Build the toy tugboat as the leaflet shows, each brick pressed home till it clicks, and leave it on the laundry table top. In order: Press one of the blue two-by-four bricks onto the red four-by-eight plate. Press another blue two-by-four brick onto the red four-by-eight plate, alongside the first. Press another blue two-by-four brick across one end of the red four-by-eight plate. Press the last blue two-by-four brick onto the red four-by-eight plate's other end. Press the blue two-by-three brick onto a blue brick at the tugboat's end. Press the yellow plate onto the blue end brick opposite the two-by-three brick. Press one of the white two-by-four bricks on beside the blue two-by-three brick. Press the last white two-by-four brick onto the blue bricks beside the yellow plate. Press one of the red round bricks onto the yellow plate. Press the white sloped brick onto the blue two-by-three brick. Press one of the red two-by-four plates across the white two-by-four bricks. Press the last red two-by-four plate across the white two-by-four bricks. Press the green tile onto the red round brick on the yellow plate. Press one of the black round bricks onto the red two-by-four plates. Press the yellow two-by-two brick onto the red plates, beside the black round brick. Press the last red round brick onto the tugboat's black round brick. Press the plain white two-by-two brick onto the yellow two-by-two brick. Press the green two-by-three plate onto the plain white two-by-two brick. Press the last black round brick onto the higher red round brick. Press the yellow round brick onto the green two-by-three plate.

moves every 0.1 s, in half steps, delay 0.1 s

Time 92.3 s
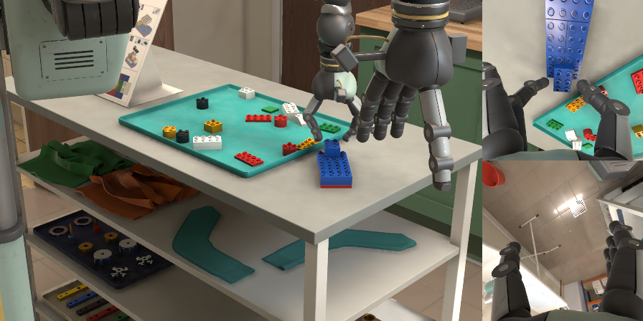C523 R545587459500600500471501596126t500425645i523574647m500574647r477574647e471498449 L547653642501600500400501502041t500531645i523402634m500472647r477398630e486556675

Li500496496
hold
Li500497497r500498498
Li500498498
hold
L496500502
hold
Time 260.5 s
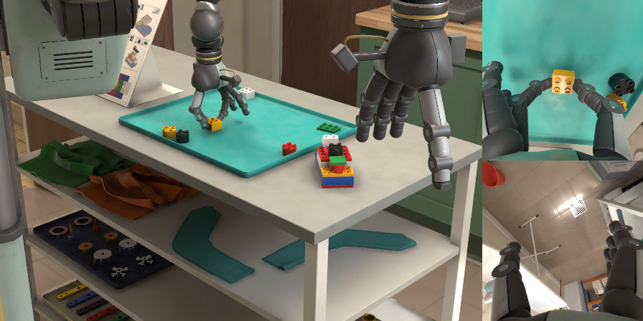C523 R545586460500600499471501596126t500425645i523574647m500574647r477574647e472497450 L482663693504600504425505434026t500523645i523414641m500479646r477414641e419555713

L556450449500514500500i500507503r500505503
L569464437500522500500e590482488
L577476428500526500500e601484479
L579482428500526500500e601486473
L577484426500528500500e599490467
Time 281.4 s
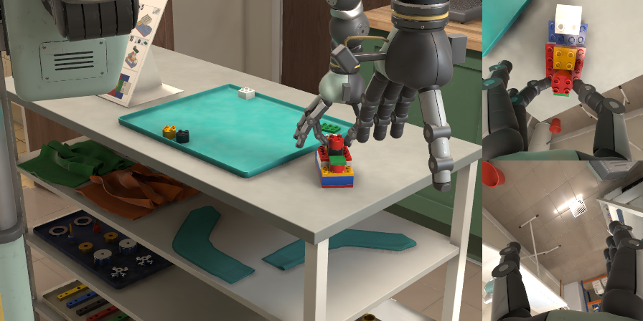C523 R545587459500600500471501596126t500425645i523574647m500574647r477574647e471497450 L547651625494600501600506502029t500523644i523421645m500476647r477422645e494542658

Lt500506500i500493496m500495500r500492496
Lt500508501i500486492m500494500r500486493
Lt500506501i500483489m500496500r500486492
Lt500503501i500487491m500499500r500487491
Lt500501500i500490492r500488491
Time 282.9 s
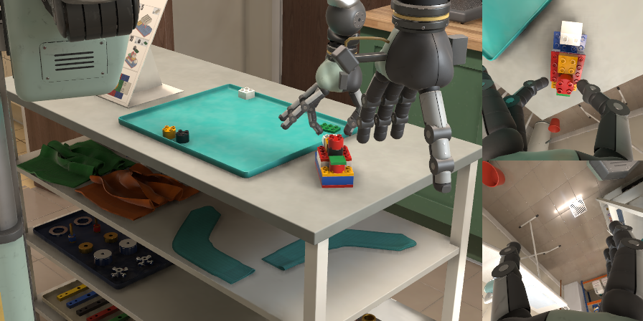C523 R545587459500600500471500596126t500425645i523574647m500574647r477574647e471497450 L544645634495600501600505508042t500531645i523397629m500471647r477398629e490537666

L463502600500454500500e457504572
L463508602500446500500e455512570
L465510600500444500500
L465510600500444500500
L463510600500442500500
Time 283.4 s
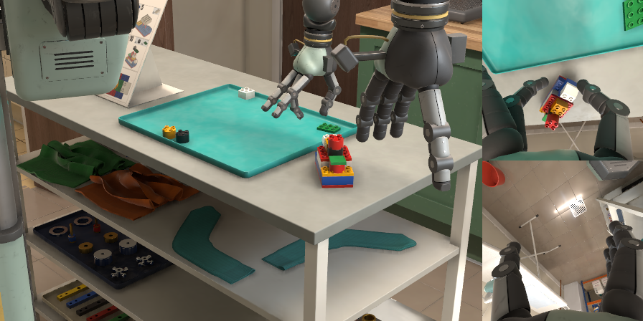C523 R545587459500600500471500596126t500425645i523574647m500574647r477574647e471497450 L535646661495600497584505554042t500531645i523397629m500471647r477398629e476539685

L461508600500442500500
L461508602500442500500
L463510602500444500500
L465510600502444500500e454512534
L465510598502442500500e455510530
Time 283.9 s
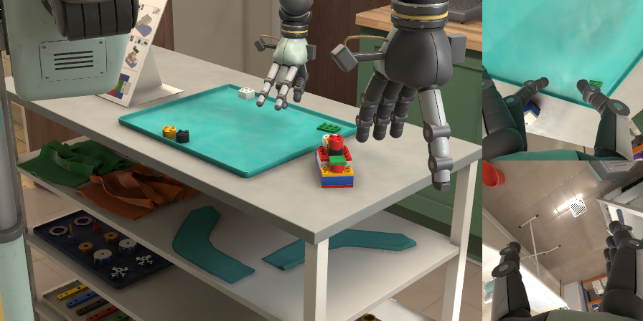C523 R545587460500600500471501596126t500425645i523574647m500574647r477574647e471497450 L525649688497600495544506590042t500531645i523397629m500471647r477398629e461544699

L465508598500442500500e459512526
L465508598500444500500
L463510602502442500500
L463510600502442500500
L465508598500444500500
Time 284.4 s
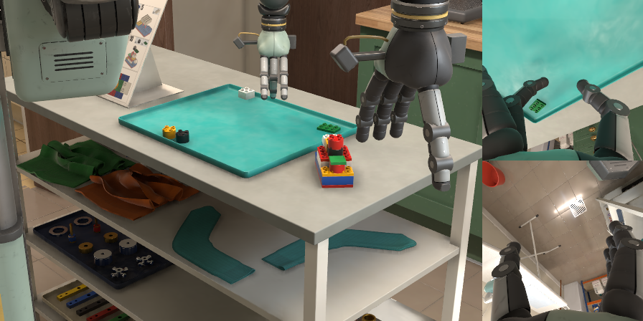C523 R545586460500600500471501596126t500425645i523574647m500574647r477574647e471497450 L516652716500600495490505599042t500531645i523397629m500471647r477398629e450548705

L465508598500444500500
L463510600502444500500
L462510596502446500500
L466510594502450500500
L470512584502464500500
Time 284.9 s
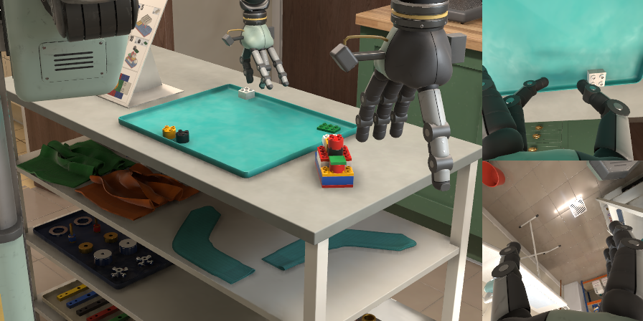C523 R545586460500600499471501596126t500425645i523574647m500574647r477574647e471497450 L507655743503600495442506581042t500531645i523397629m500471647r477398629e448554706

L475516567502480500500
L484518543502492498500
L491516520
L494508506
hold
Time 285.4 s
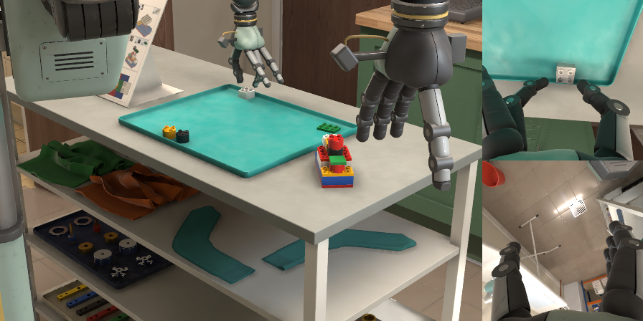C523 R545586460500600499471501596126t500425645i523574647m500574647r477574647e471497450 L503660754504600496435506576042t500531645i523397629m500471647r477398629e453560704

hold
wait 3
L498500496
hold
hold
hold
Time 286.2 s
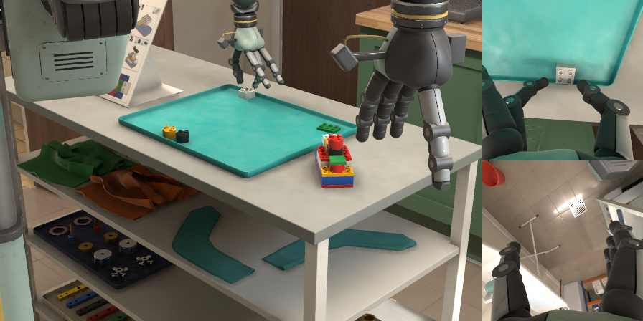C523 R545586460500600499471501596126t500425645i523574647m500574647r477574647e471497450 L503660753504600496435505576042t500531645i523397629m500471647r477398629e452560704

L496510498500498502500
L492520498
L494522498
L496518500
L496514498
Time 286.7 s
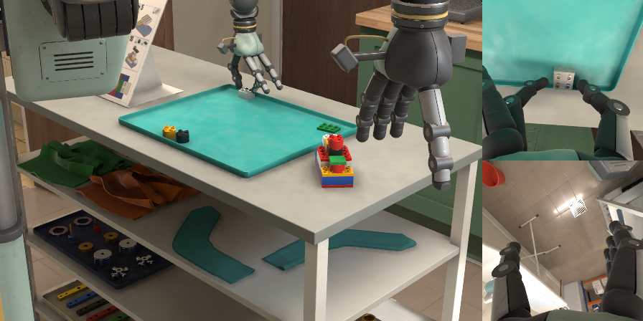C523 R545586460500600499471501596126t500425645i523574647m500574647r477574647e471497450 L502664753503600496434505575042t500531645i523397629m500471647r477398629e454563703

L498510498
L498504498
hold
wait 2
Lt500497500m500503500
Lt500493500m500507500
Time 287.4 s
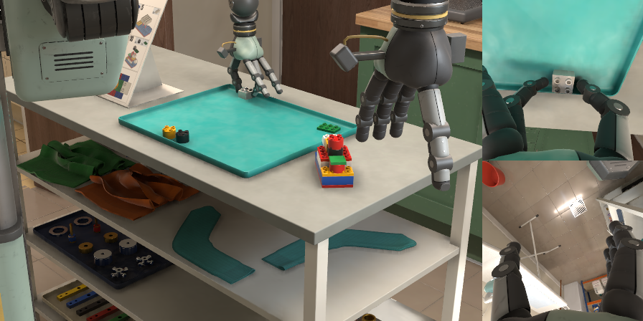C523 R545586460500600499471501596126t500425645i523574647m500574647r477574647e471497450 L502666754503600496434505575041t500531645i523397629m500472647r477398629e455565702

Lt500490500m500510500
Lt500495500m500505500
Lt500495500m500505500
Lt500498499m500505498r500500501
Lt500493498i500503502m500513496r500503503
Lt500488496i500506505m500520493r500506505
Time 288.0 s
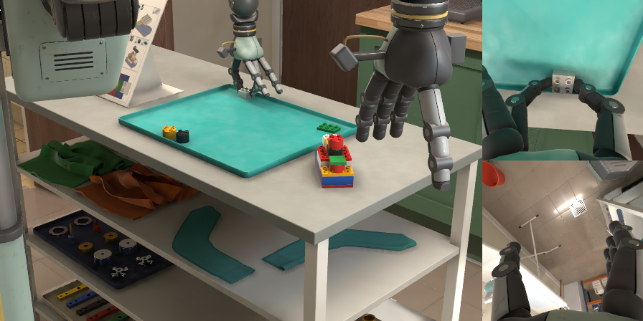C523 R545586460500600499471501596126t500425645i523574647m500574647r477574647e471497450 L502666754503600496434505575028t500524645i523398629m500479647r477397629e455565702

Lt500487496i500506505m500519493r500506505
Lt500486496i500506505m500519493r500506505
Li500506505r500506505
Li500507505r500507505
Li500507505r500507505
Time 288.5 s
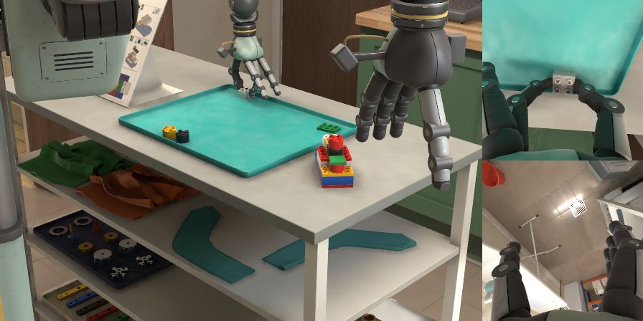C523 R545586460500600499471501596126t500425645i523574647m500574647r477574647e471497450 L502666754503600496434505575026t500524645i523406637m500480646r477406636e455565702

L498490498i500504503r500506504
L498474496i500503502r500506504
L503458482i500501500r500504502
L512446459498498500500
L521448435498492500500i500501501
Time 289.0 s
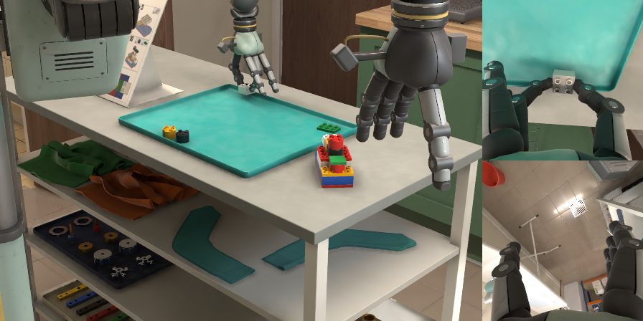C523 R545586460500600499471501596126t500425645i523574647m500574647r477574647e471497450 L503660751503600496434505575026t500524645i523413641m500480646r477415642e450558705

L528462415500486500500i500505503r500503501
L532474406500482500500i500504502r500504502
L536480404500478500500i500499499r500504502
L534484404500478500500r500504502
L533486400500478500500e512494497
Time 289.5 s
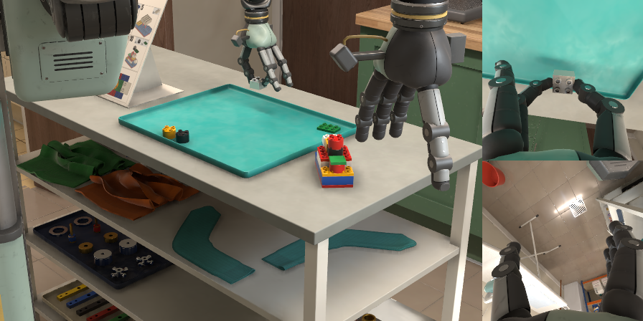C523 R545586460500600499471501596126t500425645i523574647m500574647r477574647e471497450 L512652728504600497423505564026t500524645i523418644m500480646r477419644e444554708

L533486402498476500500e522494493
L534484404498476500500e527494489
L534486404500478500500
L535484402500478500500
L534486404498478500500e543494480
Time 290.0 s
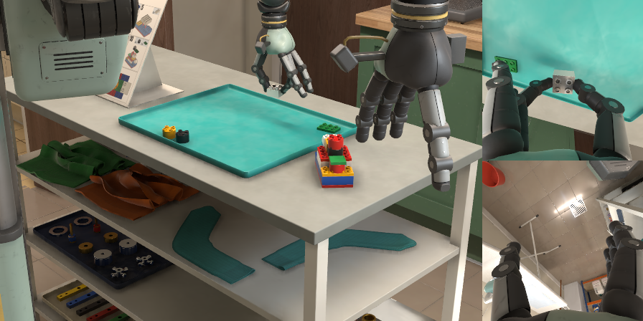C523 R545587460500600499471501596126t500425645i523574647m500574647r477574647e471497450 L522648701504600498411505546026t500523645i523416643m500480646r477421645e450553705

L532486406498478500500e547486476
L534484404500476500500e555476469
L534484404500476500500e556478465
L534484404500478500500e556488463
L534484404500478500500e558486457
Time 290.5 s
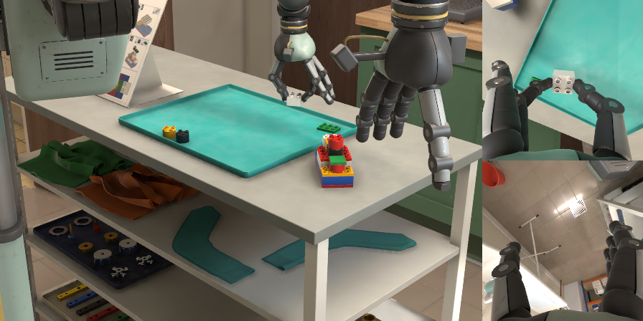C523 R545587460500600499471501596126t500425645i523574647m500574647r477574647e471497450 L531644675504600498404505526026t500523645i523416643m500480646r477421645e464548697

L534484406500476498500e560482451
L534486404500476498500e558486449
L534484404500478500500e561480439
L532486406500480500500e559486435
L530488414500484500500e549494442
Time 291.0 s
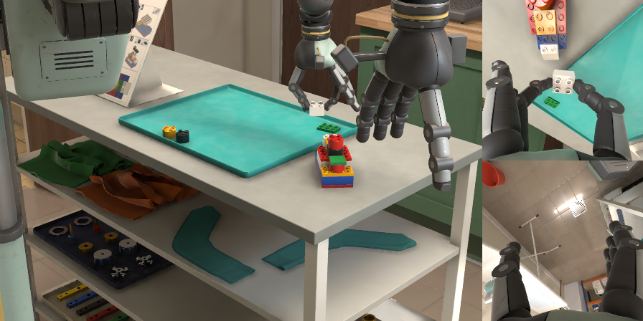C523 R545587459500600499471501596126t500425645i523574647m500574647r477574647e471497450 L541640649505600500400505505026t500523645i523416643m500480646r477421645e480543683

L524496425500488500500e543502444
L518504447
L509512472498498498500
L502514490
hold
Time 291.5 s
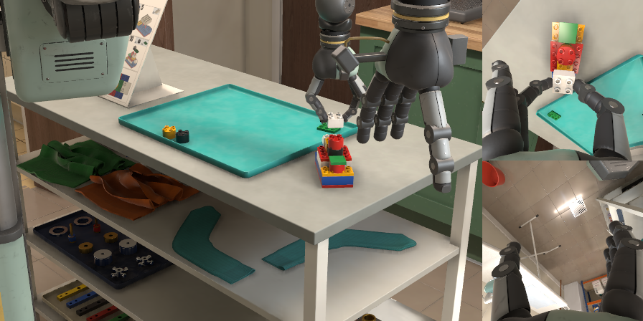C523 R545587459500600500471500596126t500425645i523574647m500574647r477574647e471497450 L547642634505600500400505497026t500523645i523416643m500480646r477421645e486545674

hold
hold
hold
hold
hold
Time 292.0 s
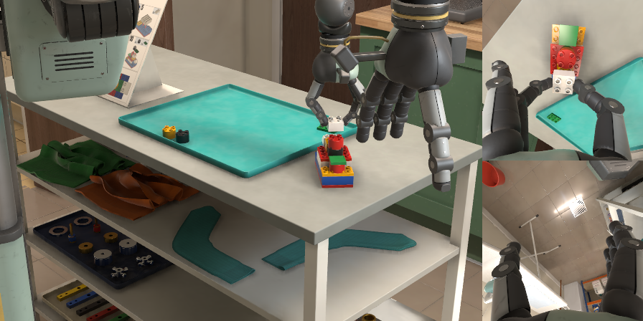C523 R545587459500600500471501596126t500425645i523574647m500574647r477574647e471497450 L547642633505600499400505498026t500523645i523416643m500480646r477421645e486545674

L496498504
hold
L498498504
L498498502
hold
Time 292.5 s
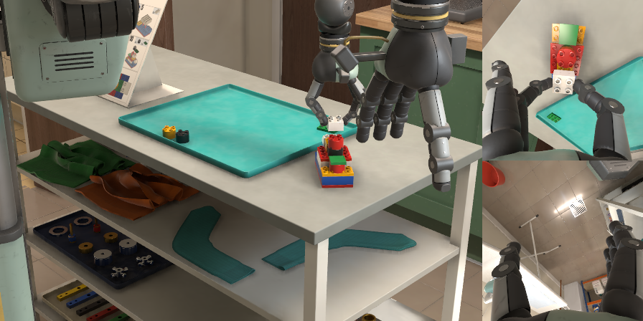C523 R545587459500600500471501596126t500425645i523574647m500574647r477574647e471497450 L547642634505600499400505498026t500523645i523416643m500480646r477421645e486545674

hold
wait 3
L496500502500500502500
L494502504500500504500
L494506504
L496510502
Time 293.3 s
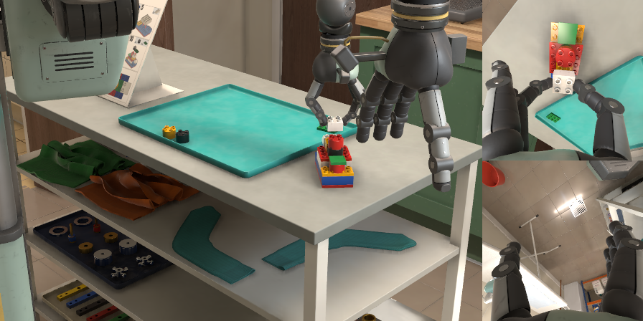C523 R545587459500600500471501596126t500425645i523574647m500574647r477574647e471497450 L547643634504600500400504498026t500523645i523416643m500480646r477421645e487546673

L498512502
L498510500
L496508500
L496508500
L496508500
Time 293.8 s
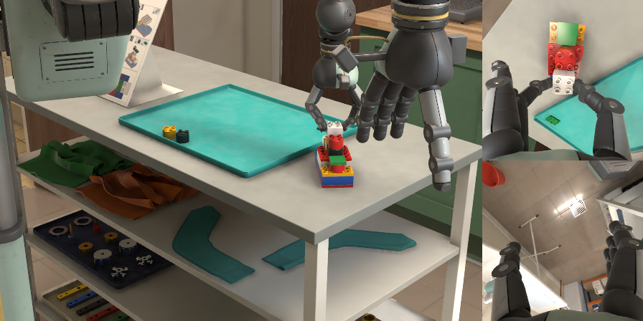C523 R545587459500600500471501596126t500425645i523574647m500574647r477574647e471497450 L547646634503600500400503498026t500523645i523416643m500480646r477421645e487547673

L498508500
L498510502
L498510502
L498508502
L496506500
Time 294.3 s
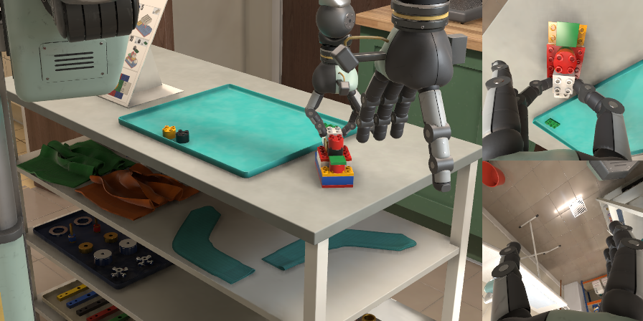C523 R545587459500600500471501596126t500425645i523574647m500574647r477574647e471497450 L547649634504600499400504498026t500523645i523416643m500480646r477421645e487549673

L496510500
L496516502
hold
hold
L496504502
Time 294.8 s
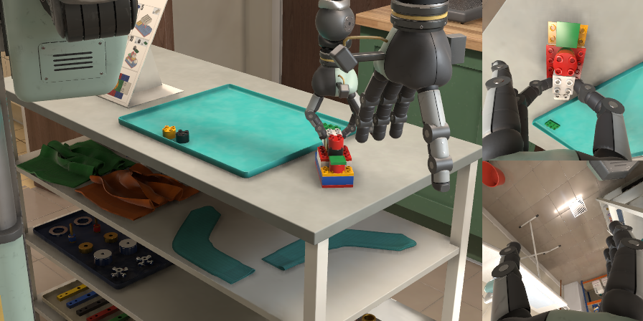C523 R545587459500600500471501596126t500425645i523574647m500574647r477574647e471497450 L547650634504600500400504498026t500523645i523416643m500480646r477421645e488550673

L496498502
hold
hold
hold
L496506500t500483494i500495497m500522492
L496514500t500476489m500533484
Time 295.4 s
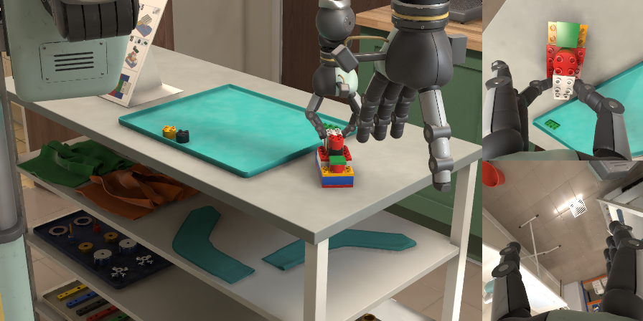C523 R545587459500600500471501596126t500425645i523574647m500574647r477574647e471497450 L547650634504600500400504498026t500523645i523415643m500480646r477421645e487550673

L496518500t500475489m500535483
L498522502t500475489m500536482
L498522502t500474489m500539479r500501500
Lt500473488m500540478
L498510502t500471486m500542475
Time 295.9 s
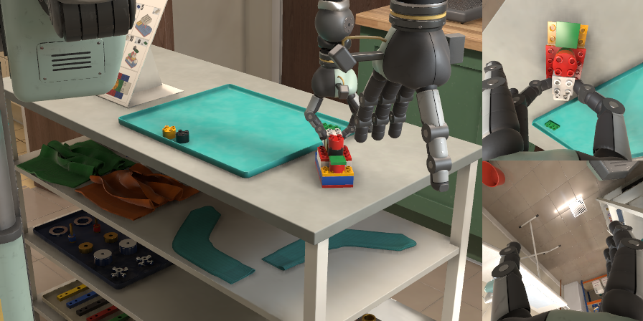C523 R545587459501600500471501596126t500425645i523574647m500574647r477574647e472497450 L547650634504600499400504497024t500522644i523411640m500480645r477422645e488551672

L496502502t500470486m500543475
L496500502m500543474
hold
hold
Lt500484494m500524490
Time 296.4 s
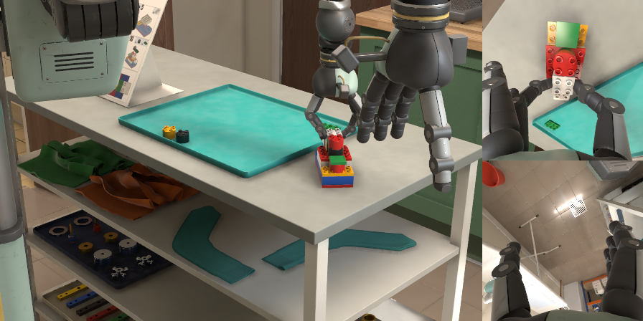C523 R545587459500600500471501596126t500425645i523574647m500574647r477574647e471497450 L547650634504600499400504498024t500522644i523411640m500480646r477422645e487550673

Lt500501500m500501500
Lm500500501
Lm500501500
Lt500501500m500501500
Lm500500499
Lt500505500i500499499m500496499r500498499
Lt500507500i500493495m500493499r500488494
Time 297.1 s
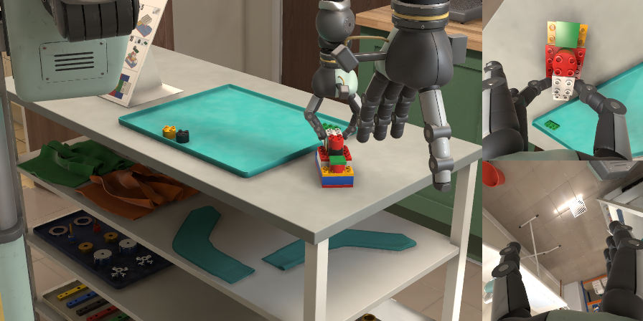C523 R545587459500600500471501596126t500425645i523574647m500574647r477574647e471497450 L547650634504600500400504498031t500526644i523411640m500477646r477422645e487551673

Li500494496m500493500r500486492
L498498500t500502501i500489491m500496501r500486492
L498494500m500499501r500487491
L498490500i500493494r500490492
L498480502i500495496r500492494e502484496
